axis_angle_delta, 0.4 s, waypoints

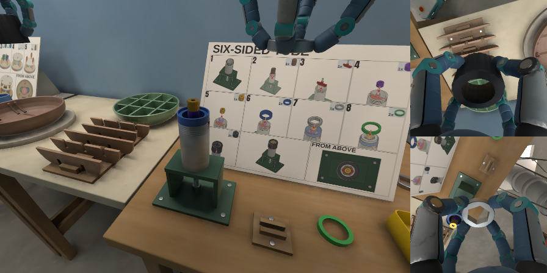R 322 -160 284, -1 0 -100, -66 76 1, 37, tips 0 -26 123, 25 0 123, 0 25 123, -25 0 122. L 593 218 292, 0 0 -100, 2 100 0, 51, tips 0 32 122, 32 0 122, 0 -33 122, -32 0 122. Base. Head -16 32. Camera 161 -25 290, 81 -23 -53, -28 -96 0

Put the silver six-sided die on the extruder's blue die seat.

right position: 0.0 0.0 0.0; gripper: 2.3; thumb: 0.0 1.0 -0.4; index: -1.5 0.0 -0.6; middle: 0.0 -1.5 -0.6; ring: 1.5 0.0 -0.6
left position: 0.1 0.1 0.0; rotation: -0.10 -0.03 -0.99 0.5; gripper: 3.6; thumb: 0.0 -3.3 -1.7; index: -4.7 -0.1 -3.4; middle: 0.3 4.7 -3.5; ring: 4.5 -0.1 -3.1
base: -0.4 1.0 -12.2
